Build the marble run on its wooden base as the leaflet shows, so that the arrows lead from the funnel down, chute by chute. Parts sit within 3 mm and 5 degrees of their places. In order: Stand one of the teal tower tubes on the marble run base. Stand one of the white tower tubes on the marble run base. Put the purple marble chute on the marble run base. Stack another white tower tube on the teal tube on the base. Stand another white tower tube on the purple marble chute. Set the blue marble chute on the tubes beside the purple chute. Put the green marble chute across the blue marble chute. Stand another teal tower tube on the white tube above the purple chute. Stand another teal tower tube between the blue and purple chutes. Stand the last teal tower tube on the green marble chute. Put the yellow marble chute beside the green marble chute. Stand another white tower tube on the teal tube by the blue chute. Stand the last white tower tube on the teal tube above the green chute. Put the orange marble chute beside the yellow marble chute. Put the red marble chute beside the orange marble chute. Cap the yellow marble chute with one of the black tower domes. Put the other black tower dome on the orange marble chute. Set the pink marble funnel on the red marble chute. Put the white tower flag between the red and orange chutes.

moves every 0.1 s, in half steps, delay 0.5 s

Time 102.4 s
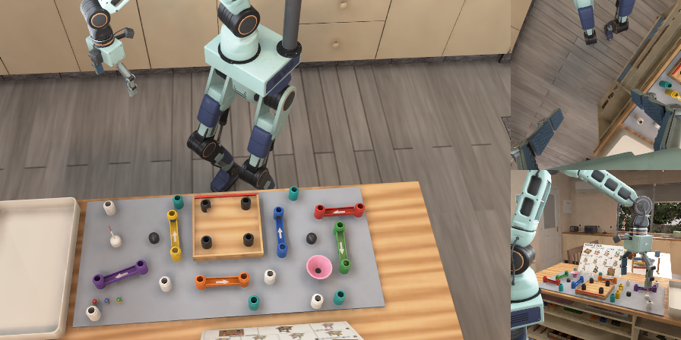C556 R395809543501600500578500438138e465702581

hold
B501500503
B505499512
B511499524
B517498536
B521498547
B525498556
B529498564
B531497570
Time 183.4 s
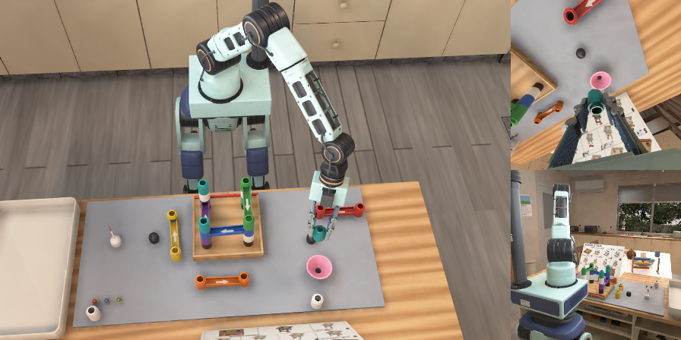C556 R548829427492594466597499476031e510717507

R399486515
R416494514501502503500
R435502514
R455512512
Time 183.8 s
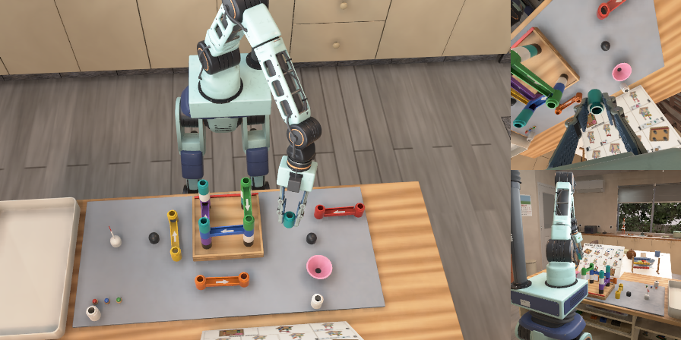C556 R526821433492594467597500475031e497707517

R471516508
R487512506
hold
R500500500
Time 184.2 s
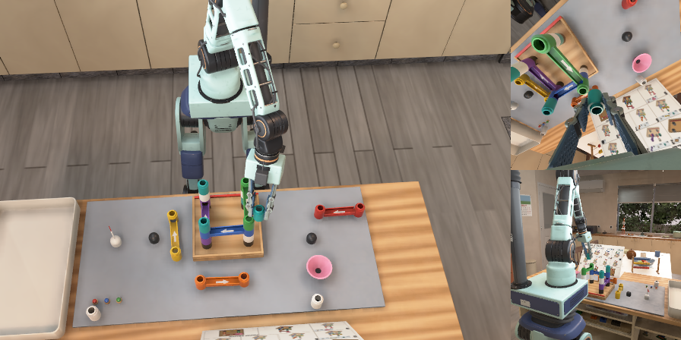C556 R506819436491594467597500475031e487702525

hold
hold
hold
R501510498
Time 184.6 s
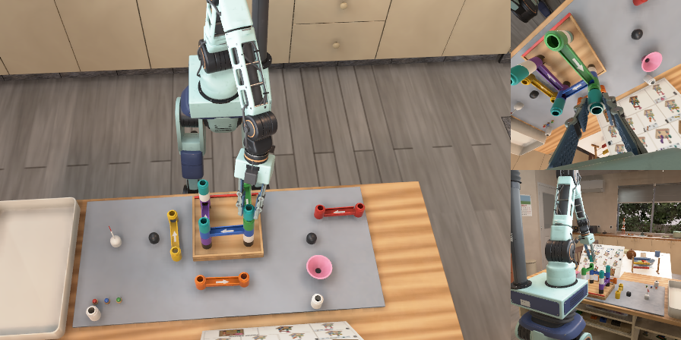C556 R501822438491594467597501475031e486701526

R499522497
R498524499
R499520502
R499516502
R500512500
hold
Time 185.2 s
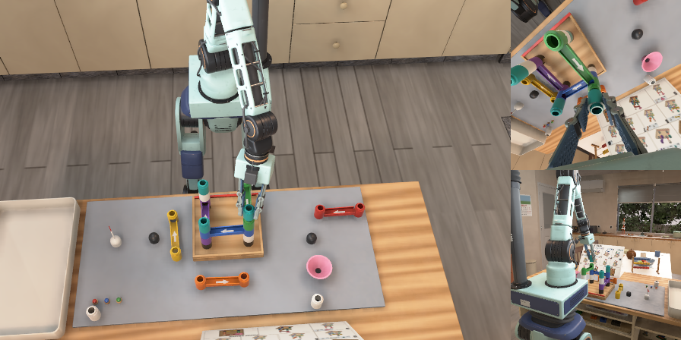C556 R501822437491594467597501475031e486701525

hold
R500504500500500500512
hold
hold
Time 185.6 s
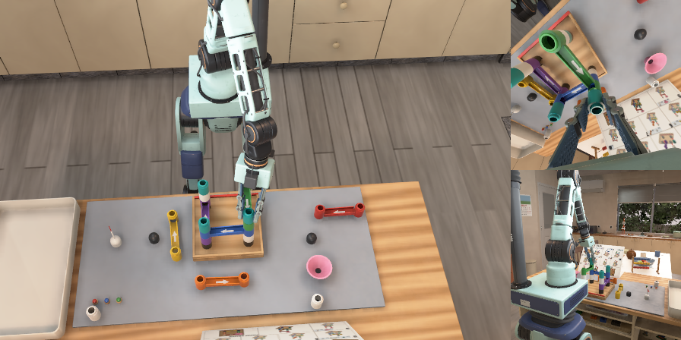C556 R501827437491594467597501475031e487703522

hold
hold
hold
R500470500
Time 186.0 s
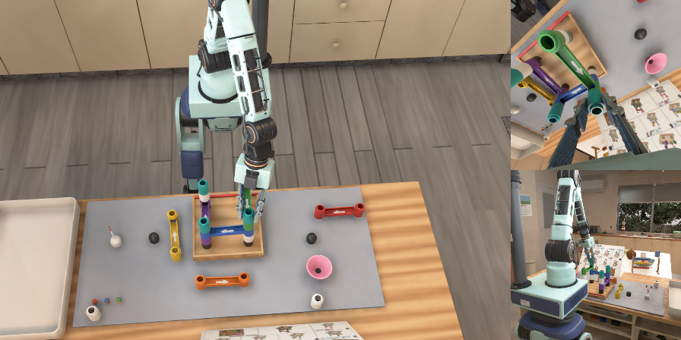C556 R501827437491594467597501475037e487703522

R496438502
R489420514
R475422529
R452456548
R429500562
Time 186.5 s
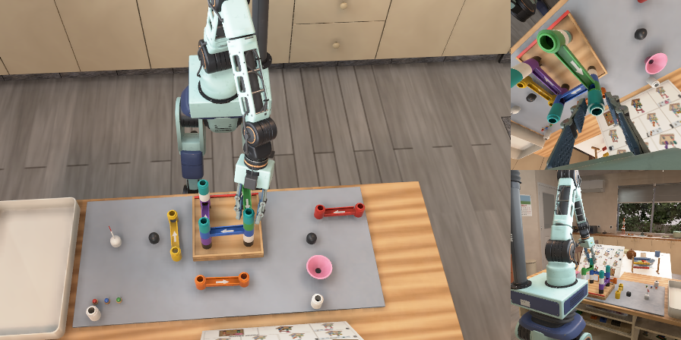C556 R501828437491594467597501475044e487703522

R418536557502498501500
R415552546504496500500
R413564531510490499500
R413570519515484498500
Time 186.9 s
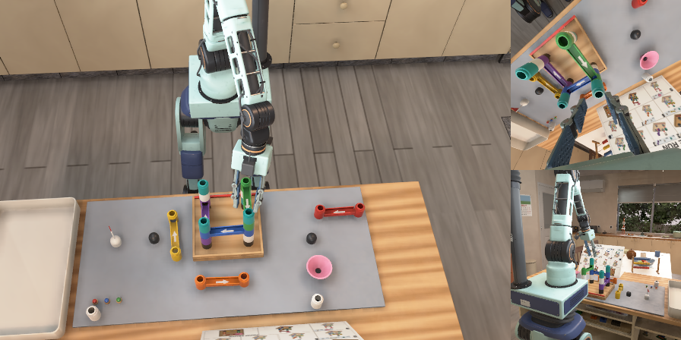C556 R498812440491594467597500475044e482699534

R417576505520478498500
R419578495522476499500
R419580483522474499500
R423578476522474499500
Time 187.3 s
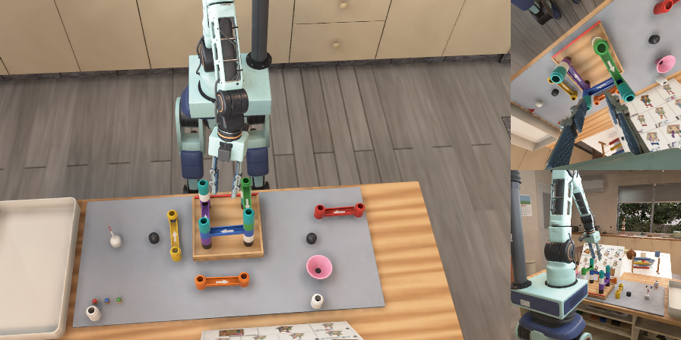C556 R481817452492594467597500476044e478697543

R432576470521476501500
R439572465518478502500
R452562468512484503500
R465550474508488502500
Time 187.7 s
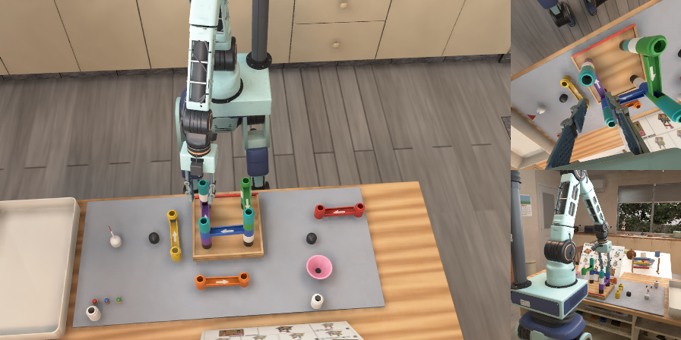C556 R463833454498598480600500491044e474700527

R478538482503494502500
R487530487502496501500
R494516494
R499504497499500502500
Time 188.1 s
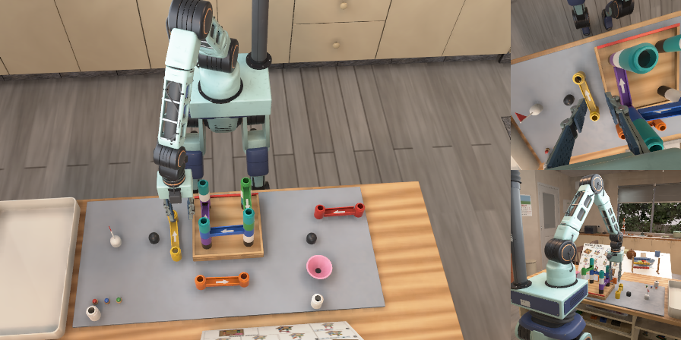C556 R448850447501600496600499509044e464712504

hold
hold
hold
R500526500
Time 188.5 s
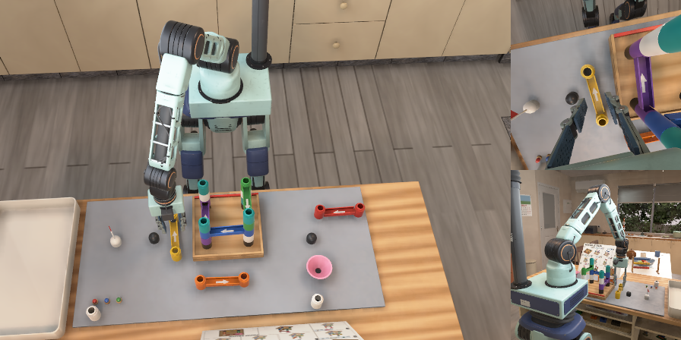C556 R443859443500600501599499516044e459721495

R500552500
R500558500
R500546500
R502526501
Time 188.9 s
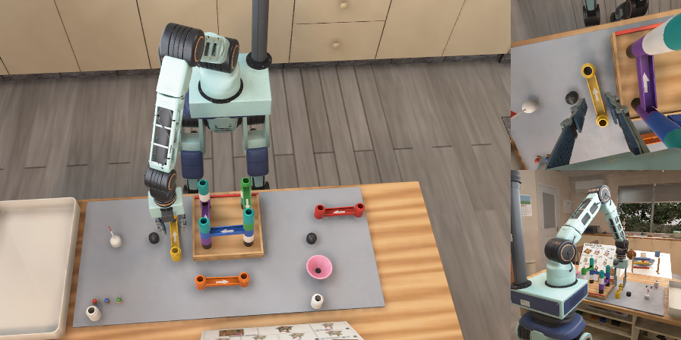C556 R443860442500600500599500516044e460721494

hold
hold
hold
hold
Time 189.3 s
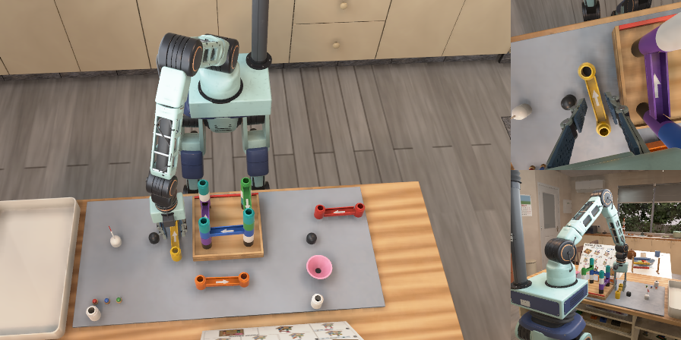C556 R442868442500600501599500516044e458726489

R500500500500500500460
R500500500500500500460
R500500500500500500460
R500500500500500500465
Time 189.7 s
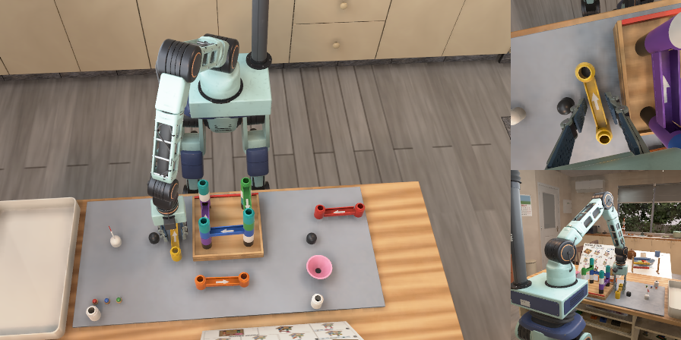C556 R443872442500600500599500516044e458728488

hold
hold
R500496500
R500474500
R500446500
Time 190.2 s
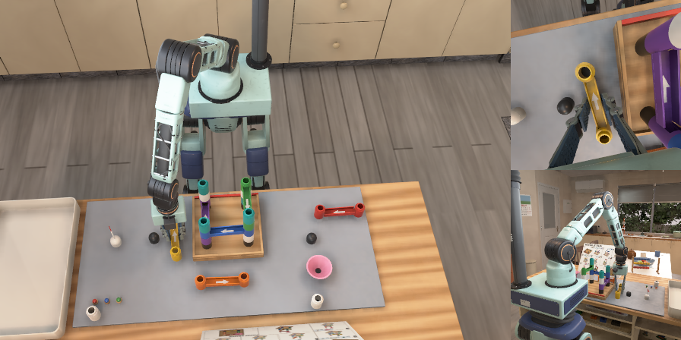C556 R443872442500600500599500516023e458728488

R502422501
R503408502
R507402504
R510400506503504499500
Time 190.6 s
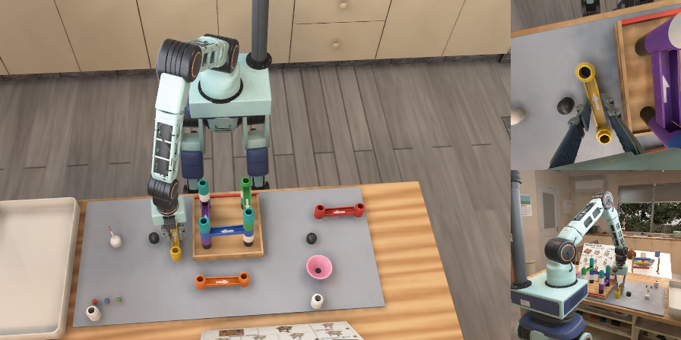C556 R443871442500600500599500516023e458728488

R515400509503518499500
R519400512500536500500
R527404517500554500500
R534412521501566498500
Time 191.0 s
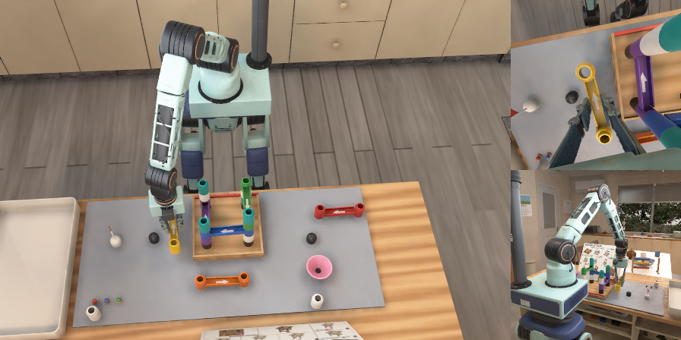C556 R443856443500600500599500516023e461719497

R539422524501570498500
R546432528501572498500
R556446535502572501500
R563462539502572501500
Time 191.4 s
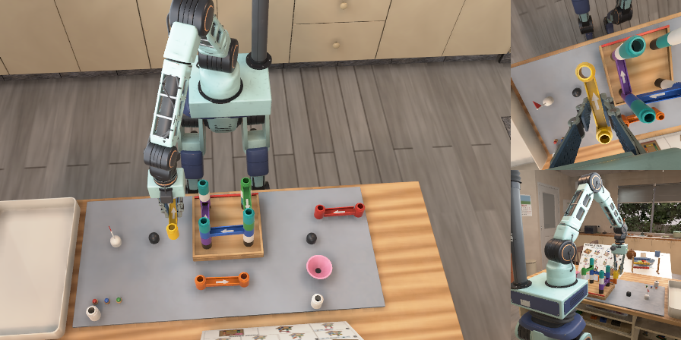C556 R446834445499600500600501502023e466708510

R568482542501572498500
R573498545501572498500
R573516542501568498500
R567530539501564498500
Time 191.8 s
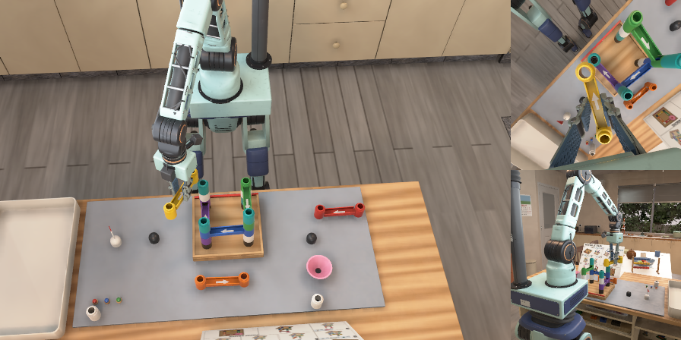C556 R454816450500600499588500452023e473702524

R551538531501552498500
R536536522498540499500
R522534514498524499500
R512528507500512500500
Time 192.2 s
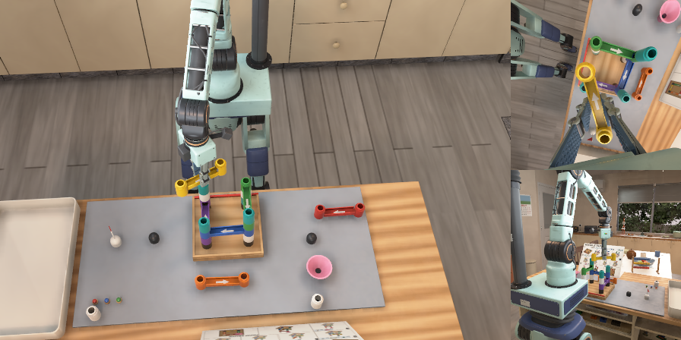C556 R469811459499600500550501414023e477698535

R505516503
R502506501
hold
hold
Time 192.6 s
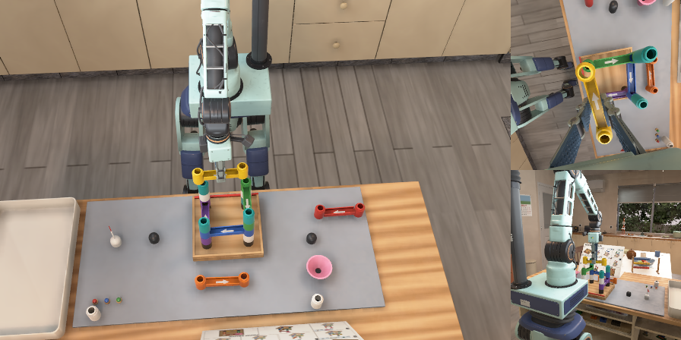C556 R480819467499600501512501401023e479698538

hold
R500510500
R498522499503500499500
R498524499
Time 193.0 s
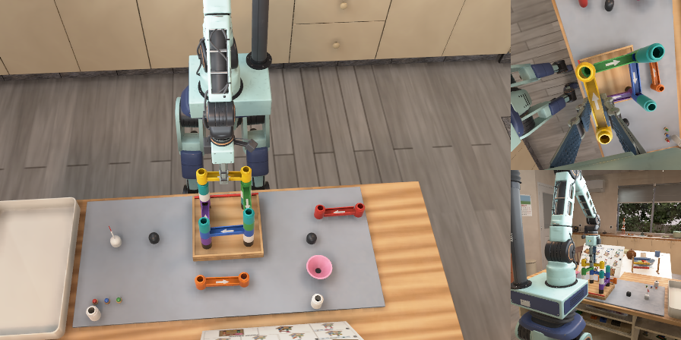C556 R482823468499600501507501400023e479698536

R500520500
R501514503
R502510501
R500506500
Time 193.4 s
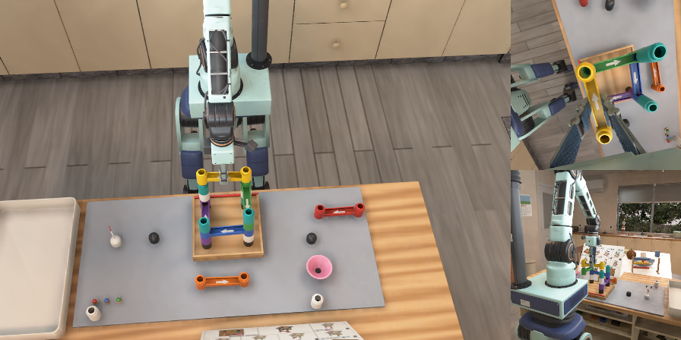C556 R482824468499600501507501400023e479698535

hold
hold
R500504500500500500510
hold
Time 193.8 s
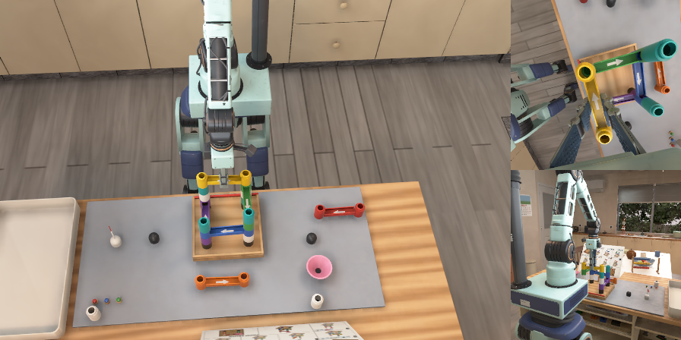C556 R482828468499600502507502400023e480699531

hold
hold
hold
R500500500
hold
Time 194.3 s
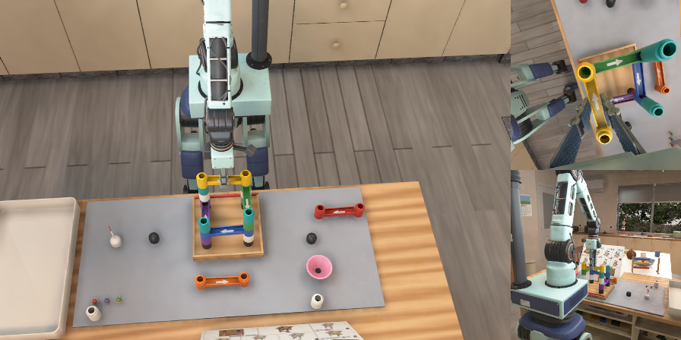C556 R482829468500600501507501400026e480699531

hold
R500470500500500500520
R497442498502496501500
R480424483501490503500
R461426464499482506500
R439450443500476507500
R423476431500474507500
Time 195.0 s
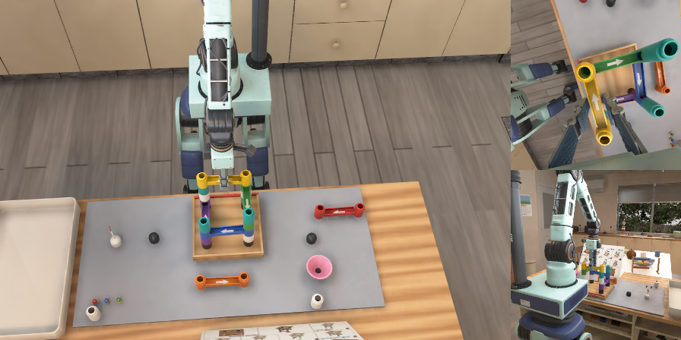C556 R482829468500600502507502400033e480699531

R415502424500474507500
R413514423498472508500
R417522425495470509500
R418526424495470509500
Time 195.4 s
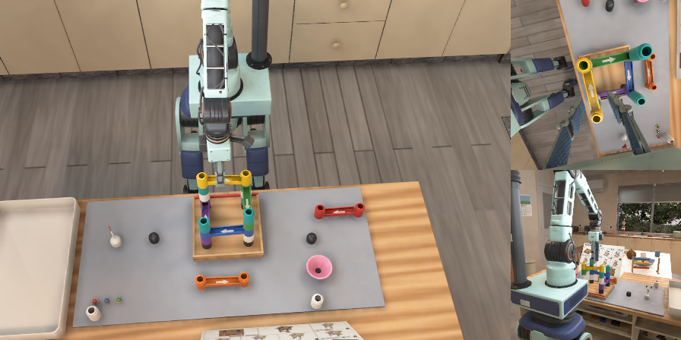C556 R478815464497600501515501401053e478698537

R420532425495470509500
R418536426495468509500
R420538427492468509500
R420540427492468509500e458536446
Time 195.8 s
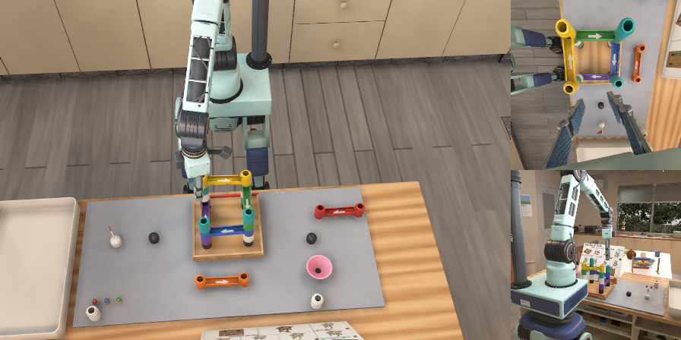C556 R461813448493600500534502406053e477701525

R422542428491468506500
R422544428491468506500
R425548428491468506500
R426548429491468506500
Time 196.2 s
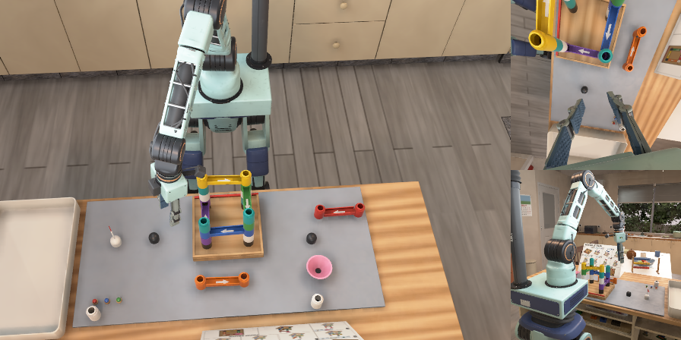C556 R444819432488599495555502416053e473708510

R424550430490470505500
R424550430490470505500
R425554431491470504500
R429556433491472504500
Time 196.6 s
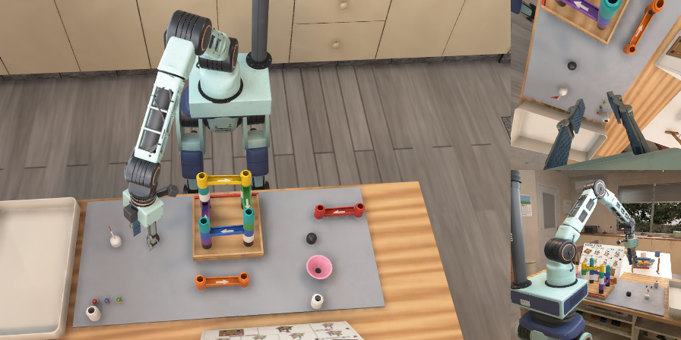C556 R426828416486598487573502432053e463717497

R431556436491476504500
R436554440491478504500
R449550450492480502500
R460542461493486500500
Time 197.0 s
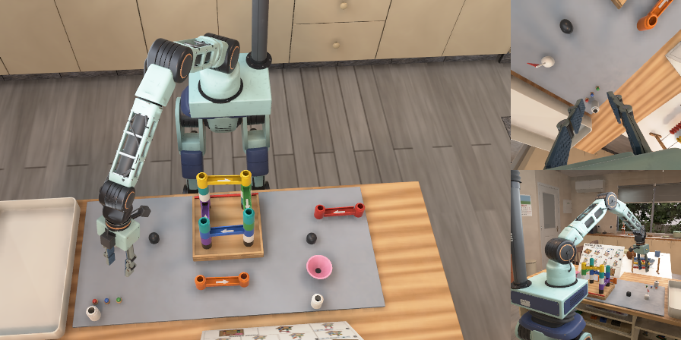C556 R410839401486597479587501450053e450731488

R474534474494492501500
R483530482496496502500
R494518491
hold
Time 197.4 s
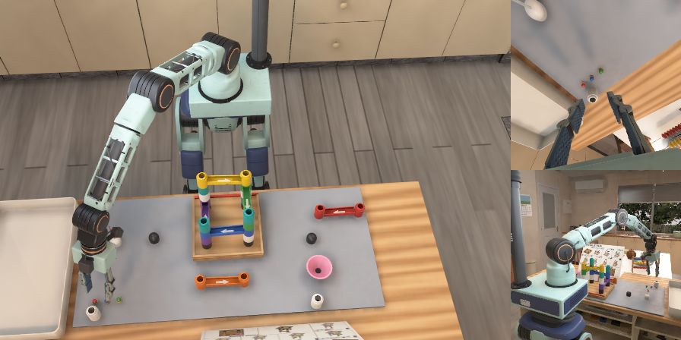C556 R396851387489595472595501467053e437752481

hold
hold
hold
R502524497
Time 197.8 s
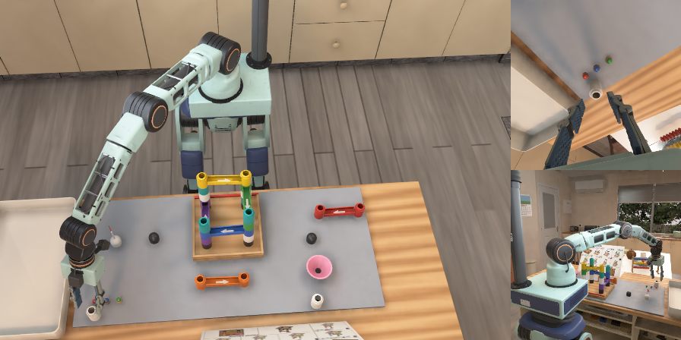C556 R389859380491595469597500475053e432766478

R506548494
R505556496
R501542498
R500524500
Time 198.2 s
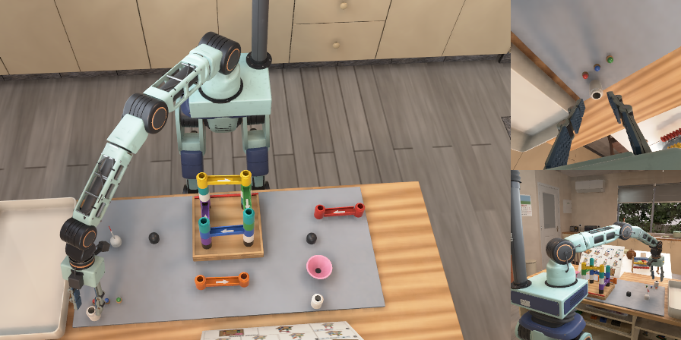C556 R389859380491594468597501475053e432767478

hold
R500500500
hold
hold
